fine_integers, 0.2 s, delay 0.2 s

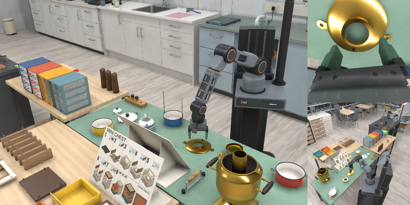R 442 -296 786, 0 0 -100, 14 -99 0, 86. Base. Camera 2007 -72 1816, -85 -26 -45, -27 96 -6
44209,-29618,78615,-31319,-2171,-11,8553,0,0,0

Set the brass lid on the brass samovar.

45324,-29215,75877,-31322,-2178,-2,8553,11,0,1
